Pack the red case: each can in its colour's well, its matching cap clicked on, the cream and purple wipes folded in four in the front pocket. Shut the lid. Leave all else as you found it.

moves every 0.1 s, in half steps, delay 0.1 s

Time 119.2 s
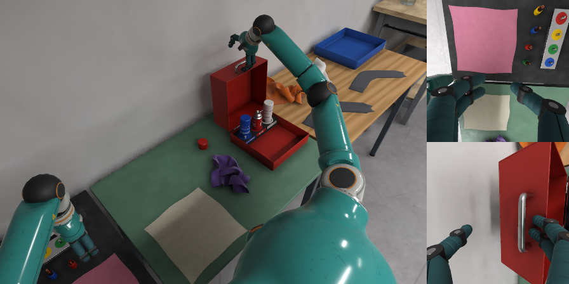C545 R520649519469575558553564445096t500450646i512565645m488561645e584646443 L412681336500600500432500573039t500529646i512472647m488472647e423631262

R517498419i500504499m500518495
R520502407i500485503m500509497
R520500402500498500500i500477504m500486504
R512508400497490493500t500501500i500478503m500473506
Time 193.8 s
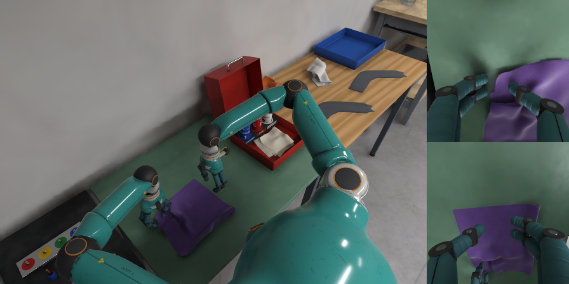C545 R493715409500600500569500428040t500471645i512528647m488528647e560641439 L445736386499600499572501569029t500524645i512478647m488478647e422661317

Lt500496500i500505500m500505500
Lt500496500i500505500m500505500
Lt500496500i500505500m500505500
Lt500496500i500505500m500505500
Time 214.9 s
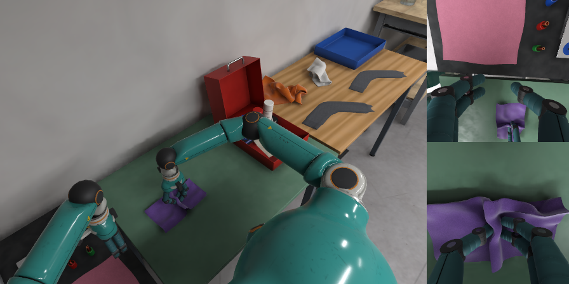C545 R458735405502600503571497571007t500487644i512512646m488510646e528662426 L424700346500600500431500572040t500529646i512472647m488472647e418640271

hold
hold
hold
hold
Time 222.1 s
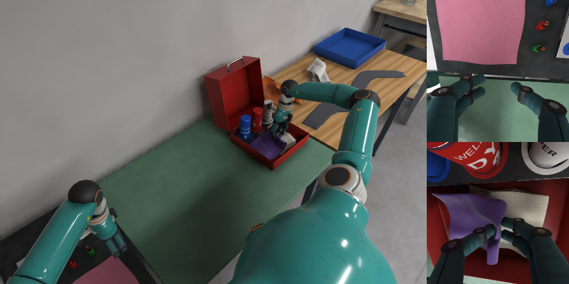C545 R562728483488599489571517568013t500484644i512514646m488514646e617649435 L423701346500600500431500572040t500529646i512472647m488472647e418640271

R505496503503500495500m500508501
R505492503504500493500
R503486502506500494500
R500470500510500492500
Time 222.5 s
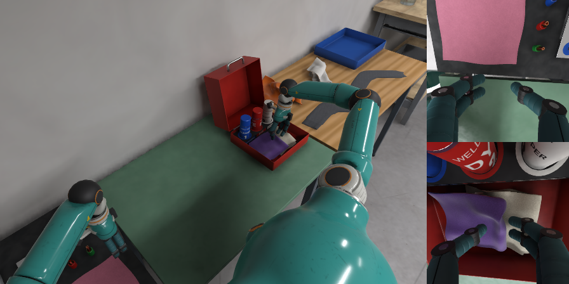C545 R563726484492599492572511568035t500474645i512525646m488525647e617649435 L423701346500600500431500572040t500529646i512472647m488472647e418640271

R498454499512500488500
R496446495509500489500
R492442490505500491500
R487434483
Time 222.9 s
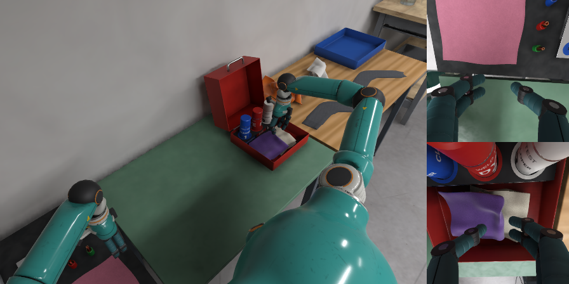C545 R563716483499600500573501569035t500474645i512525646m488525647e618646433 L423701346500600500431500572040t500529646i512472647m488472647e418640271

R483428478
R485438479
R489456484
R495478492
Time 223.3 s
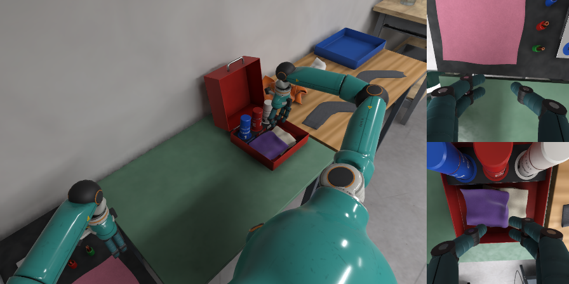C545 R560702479500600501573500569035t500473645i512525646m488525647e619643432 L423701346500600500431500572040t500529646i512472647m488472647e418640271

R498494499
hold
hold
R490486508502514508500
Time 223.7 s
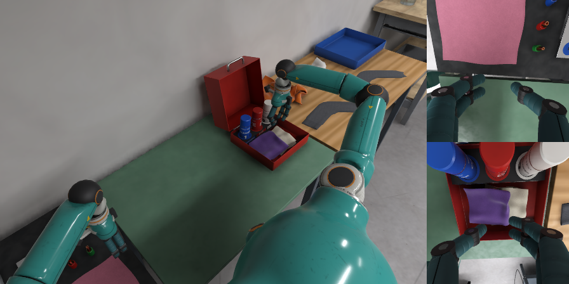C545 R560700479500600500573500569035t500473645i512525646m488525647e619642432 L424701346500600500431500572040t500529646i512472647m488472647e418640271

R481470519503528514500
R477458526506536518500
R472454530506540520500
R472452530508544521500
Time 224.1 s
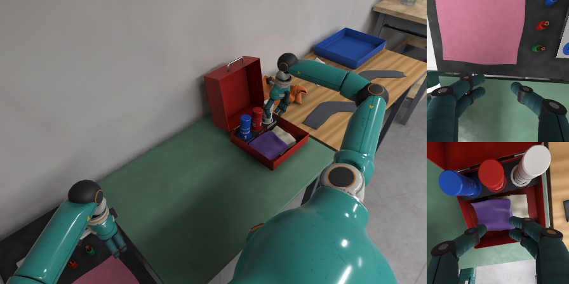C545 R555693483490599504585507552035t500473645i512525646m488525647e619642432 L423701346500600500431500572040t500529646i512472647m488472647e418640271

R472452530506544520500
R472452530505542522500
R471452529507542523500e497488498
R471452529508544521500
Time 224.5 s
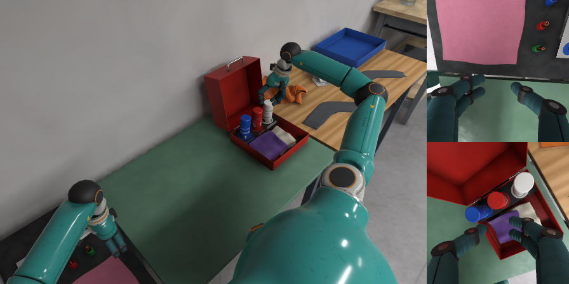C545 R549683490476596514595520522035t500473645i512525646m488525647e618640432 L423701346500600500431500572040t500529646i512472647m488472647e418640271

R472452530508544521500
R472454530506542520500
R471452529505542522500
R471452529507544523500
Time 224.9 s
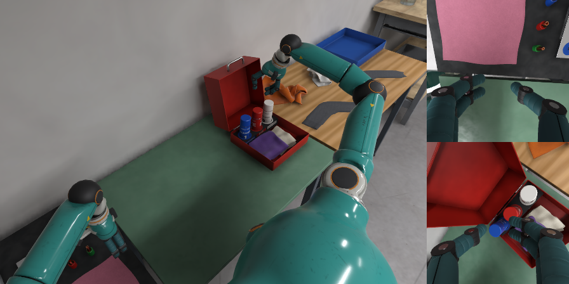C545 R542672496468591528593536491035t500473645i512525646m488525647e616639432 L424701346500600500431500572040t500529646i512472647m488472647e418640271

R471452529508544521500
R469452528506542520500
R468452530506542520500
R467454531508544521500
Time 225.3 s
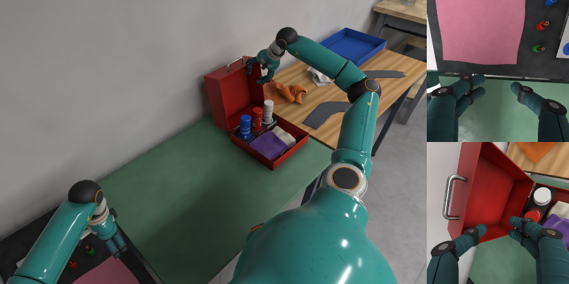C545 R535661503465584543578551464035t500473645i512525646m488525647e612637434 L424701346500600500431500572040t500529646i512472647m488472647e418640271

R465454535508542521500e463486510
R457456544506536518500e445486513
R453462551503528514500e430486515
R457476547502516508500e432494515
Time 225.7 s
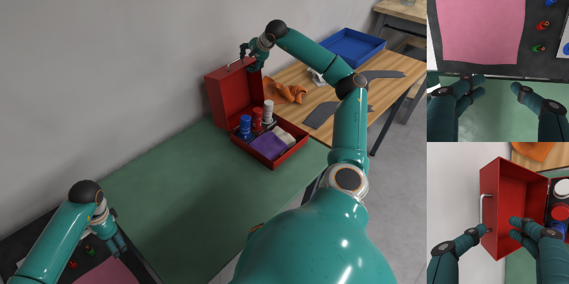C545 R526650512468577556557563447035t500473645i512525646m488525647e603635437 L424701346500600500431500572040t500529646i512472647m488472647e418640271

R468486532503506502500e450496509
R485498517
hold
R502500501
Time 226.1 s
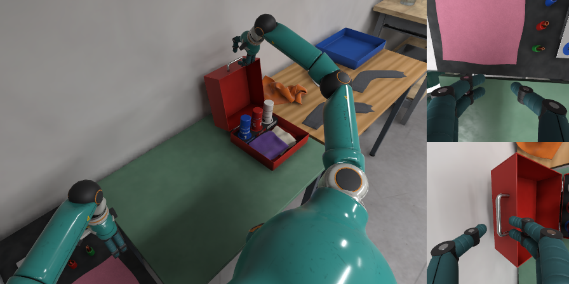C545 R521648518469575558553564444035t500473645i512525646m488525647e591634439 L423701346500600500431500572040t500529646i512472647m488472647e418640271

hold
R499502502t500504500i500496500m500495500
R494512510t500505500i500495500m500494500
R490524520t500505500m500494500
R487536525500502500500t500505500i500495500m500494500
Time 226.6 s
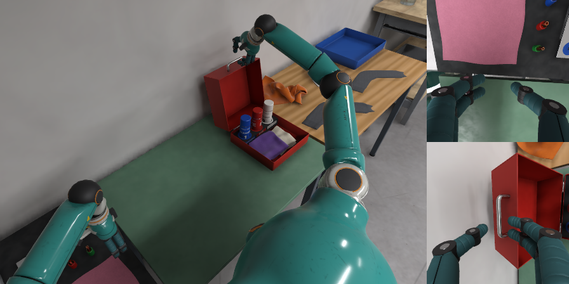C545 R520649519469575558553565445029t500476645i512523646m488522647e591634439 L424700346500600500431500572040t500529646i512472647m488472647e418640271

R485538528t500505500i500495500m500494500
R488534528t500505500i500495500m500494500
R490528520t500505500i500495500m500494500
R495516511t500505500i500495500m500494500
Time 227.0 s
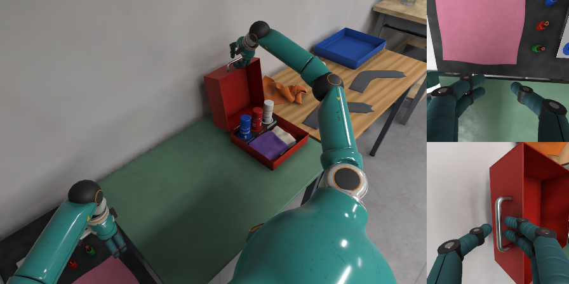C545 R517656525470575558552564444017t500482645i512517646m488515647e586637441 L423701346500600500431500572040t500529646i512472647m488472647e418640271

R498504503t500505500i500495500m500494499
Rt500505500i500495500m500494500
Rt500505500i500495500m500494500
Rt500505500i500499500
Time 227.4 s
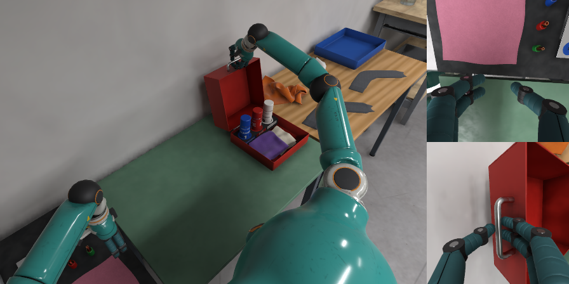C545 R516659526470575558552564444005t500488645i512512647m488509647e585638441 L423701346500600500431500572040t500529646i512472647m488472647e418640271

Rt500505500
Rt500502498i500496498m500497498
Rt500506497i500492497m500493497
Rt500510494i500488495m500490495
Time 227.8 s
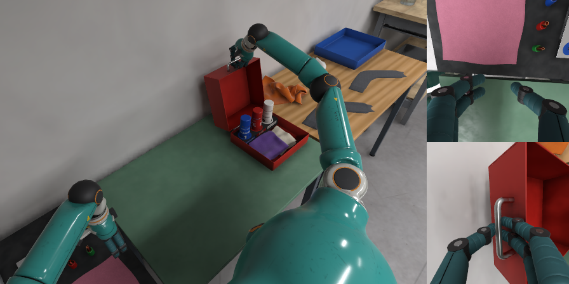C545 R516659526470575558552565444000t500492645i512511647m488505647e585638441 L423701346500600500431500572040t500529646i512472647m488472647e418640271

Rt500511495
Ri500490496m500491496
hold
R501494498
Rt500508496
R500494496
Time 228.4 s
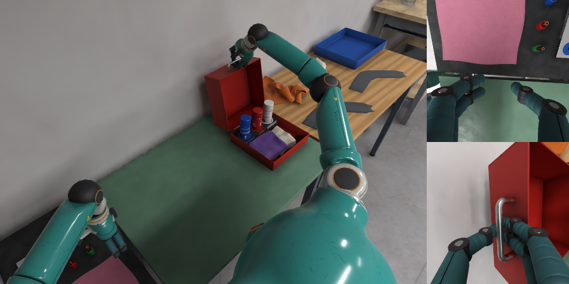C545 R517659526470575558552564444000t500496643i512508646m488503646e585638441 L423701346500600500431500572040t500529646i512472647m488472647e418640271

hold
Rm500491496
hold
R506492490
R520486475499498502500
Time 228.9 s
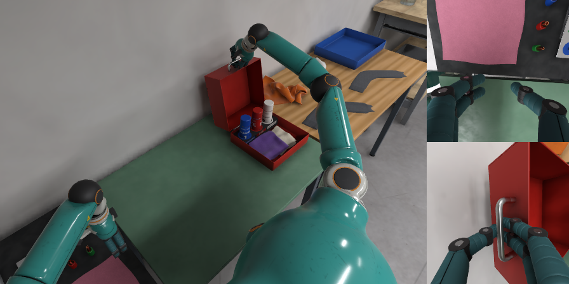C545 R517659526470575558552565444000t500497643i512508646m488503646e585638441 L423700346500600500431500572040t500529646i512472647m488472647e418640271

R539482456498498503500
R556476436497496505500
R567480421495494504500
R571488419495494504500
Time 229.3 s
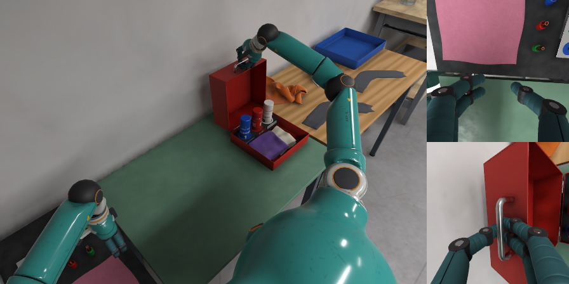C545 R525656517467575557551565444000t500497643i512508646m488503646e599637439 L423701347500600500431500572040t500529646i512472647m488472647e418640271

R572496417494494506500
R570504416494494506500
R569512418495494504500m500490495
R569520418495494504500i500492497
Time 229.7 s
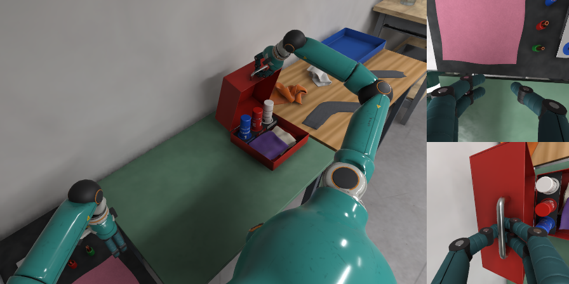C545 R541656500462575554551566444000t500497643i512507646m488504646e622637429 L423701347500600500431500572040t500529646i512472647m488472647e418640271

R568528420494494506500m500489495
R568538424494494506500e576510422
R566548428495494504500e568516420
R562558433495494504500m500489495e560518417
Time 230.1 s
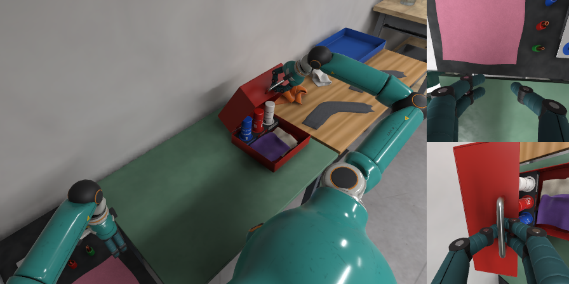C545 R555663483456575550551567445000t500497643i512506646m488503646e641638412 L423700346500600500431500572040t500529646i512472647m488472647e418640271

R560566436493494503500i500494498m500488494
R555572440492494505500i500493497m500490496
R552580445495494504500
R546586451495494504500e528522431
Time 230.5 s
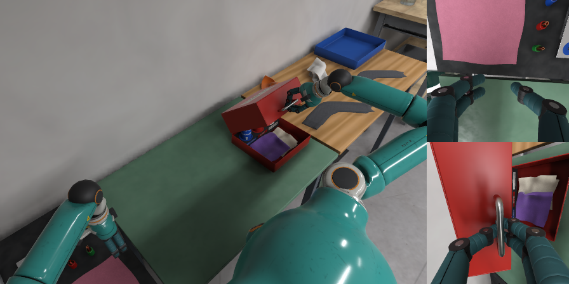C545 R568678470451574546550567445000t500497643i512504645m488503646e653641393 L423701346500600500431500572040t500529646i512472647m488472647e418640271

R537574462495494504500t500508496e515500448
R524550477e494452468
R516534486498498499500e473412486
R512530491i500493497m500490495e459404498
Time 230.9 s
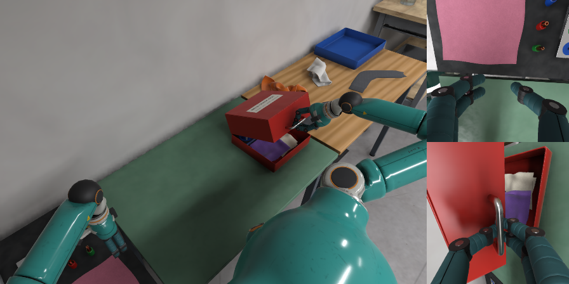C545 R575693462447573542550567446000t500497643i512504645m488503647e656639381 L424700346500600500431500572040t500529646i512472647m488472647e418640271

R512528496e458420507
R513532494498498499500t500509496e470454510
R515538488499498502500i500494497e491492506
R515546483498498503500e507516504
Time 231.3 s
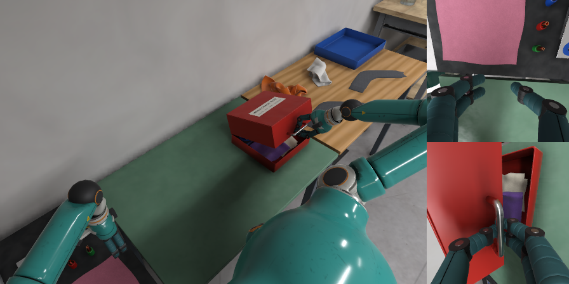C545 R577700460447574541551567446000t500497643i512503645m488502646e648623382 L423701346500600500431500572040t500529646i512472647m488472647e418640271

R513542487498496503500
R510534492
R507528493497498501500
R506524494
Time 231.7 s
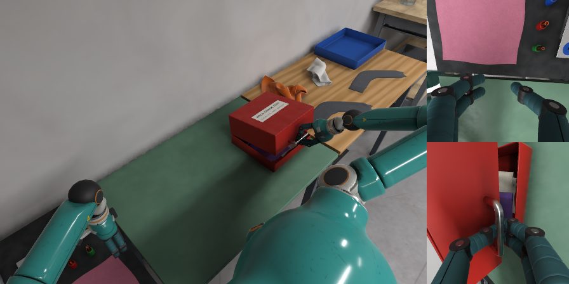C545 R579709458444573539550567446000t500497644i512503645m488502647e650626383 L424701346500600500431500572040t500529646i512472647m488472647e418640271

R505520496
R505518496
R505516496
R504514498499498502500
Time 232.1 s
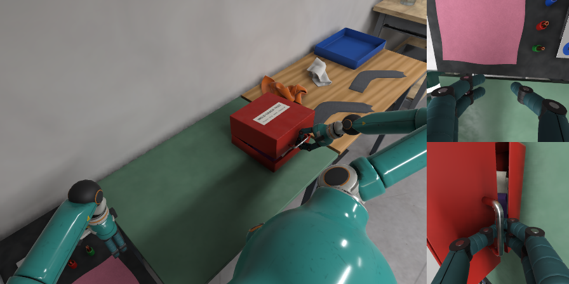C545 R580713457444573538550567446000t500497644i512503645m488502647e651628384 L423701346500600500431500572040t500529646i512472647m488472647e418640271

R504514498
R504514498
R502514497498500499500
R502512497
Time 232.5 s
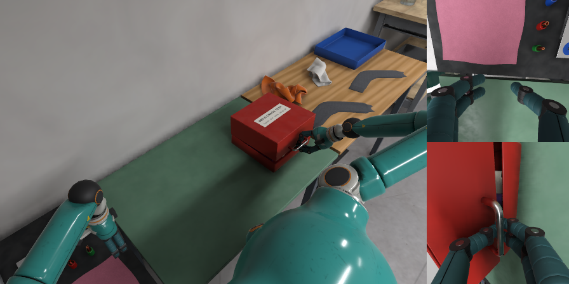C545 R581717456443573538550567446000t500497644i512503645m488502647e652631385 L423701346500600500431500572040t500529646i512472647m488472647e418640271

R504512498
R504512498499498502500
hold
R501500498
